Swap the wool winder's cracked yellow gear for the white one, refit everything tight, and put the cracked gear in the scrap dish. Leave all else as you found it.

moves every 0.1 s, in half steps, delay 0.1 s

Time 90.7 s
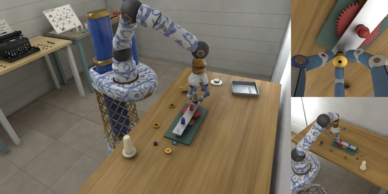C534 R553645457500600500415500552026t500480646i519510646m482511646e484542474

R498492501500616500500m500500499
R500490500500616500500
R500488500500616500500
R500488500498618501500t500498500i501501500m499500500
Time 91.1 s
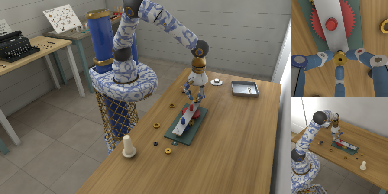C534 R553644457501600500483500598028t500479646i520511646m482511645e487538480

R498490501499618503500m498501501
R501494502500616500500t500497501i502501501m497501502
R500498500500616500500
R500498500500616500500
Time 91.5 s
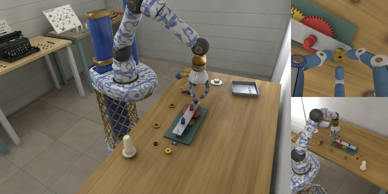C534 R553642457500600500564500576032t500476646i521512646m479512646e490536487

R500500500500616500500
R500500500500616500500
R500500500500618500500
R500498500500618500500t500499500
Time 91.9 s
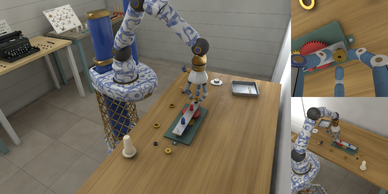C534 R553642457500600500600500500034t500475646i522512647m478512647e494535491

R500498500500616500500
R500500500500616500500
R500500500498618501500
R498500501498618501500
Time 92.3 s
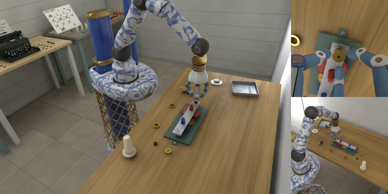C534 R553642457500600500564500423034t500474646i522512647m478512647e497534496

R498500501500616500500
R500500500500616500500
R500500500500616500500
R500500500498618501500
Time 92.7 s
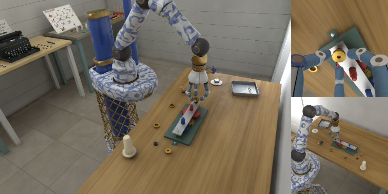C534 R553642458500600500483500402034t500474646i522512647m478512647e500535500

R500500500498618501500
R500500500497616499500
R500500500497616499500
R500502500500616500500
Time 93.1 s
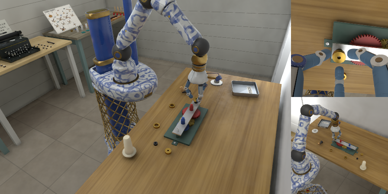C534 R553642457500600500413500450034t500474646i522512647m478512647e503535505

R500508500500616500500
R500510500500616500500
R498510501498618501500
R498512501498614501500t500503500i497499500m503498500e534520533
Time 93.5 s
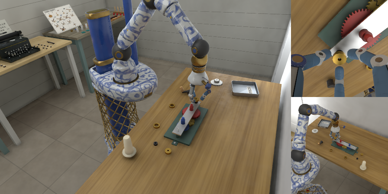C534 R553644457500600500406500534034t500474646i522512647m478512647e508537509

R500510500500592500500t500505500i495498500m505497500e543526543
R501506502500566500500t500505500i495497500e541530544
R500502500498536501500t500501500i499499499m502499499
Rt500503498i495497497m506496496
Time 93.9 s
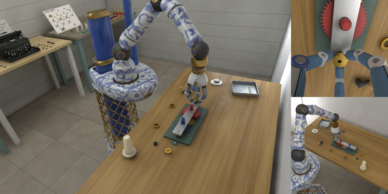C534 R553646458500600500443500582026t500479646i518510647m482511647e516542517

R499500498t500507496i489494494m512493493
Rt500512494i484491491m518489490
R500498500500496500500t500511495i484491491m519489490e505502503
R499498498500476500500i484491491e509506508
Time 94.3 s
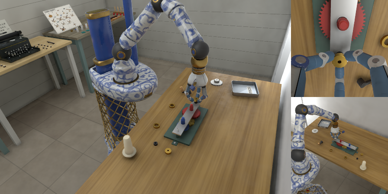C534 R553646458500600500445500583022t500481645i516509645m483510646e517543519

R499498498500450500500m518490490
R499498498502418499500
R499498498502394499500
R499498498500384500500
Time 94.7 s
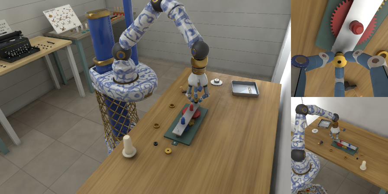C534 R553646458500600500414500550021t500482645i515510645m483509646e516543518

R502498499500384500500
R502498499500382500500
R500498500502382499500
R500498500502382499500i486490492
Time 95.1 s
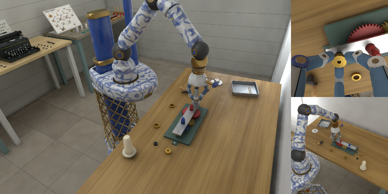C534 R553646458500600500406500466021t500481645i515510645m483509646e511539512

R500498500500384500500
R500498500500384500500
R500498500502384499500
R500498500502382499500
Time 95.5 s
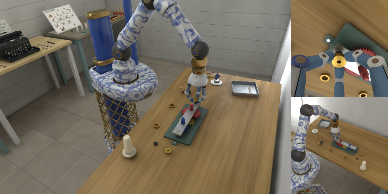C534 R553646458500600500476500403021t500481645i515509645m483509646e505537505

R500498500500382500500
R500498500500382500500
R500498500501384502500
R500498500503384501500
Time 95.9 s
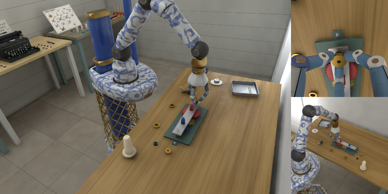C534 R553646458500600499550499413021t500481645i515509645m483509646e502536501

R500498500502384499500
R499498498502382499500i486490492m518492490
R499498498500382500500
R500498500500384500500
